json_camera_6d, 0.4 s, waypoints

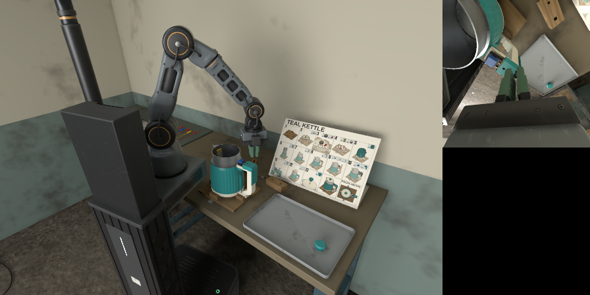R 132 20 992, 7 87 48, 99 -12 8, 8. Base. Camera 736, -6 -88 -47
{"arm": {"position": [0.132, 0.020, 0.992], "rotation": [-0.128, -0.472, 0.872, 0.989, -0.121, 0.080], "gripper": 0.008}, "base": [0.000, 0.000, 0.000]}

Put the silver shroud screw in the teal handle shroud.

{"arm": {"position": [0.115, 0.036, 0.980], "rotation": [-0.035, -0.475, 0.879, 0.998, -0.069, 0.002], "gripper": 0.000}, "base": [0.000, 0.000, 0.000]}
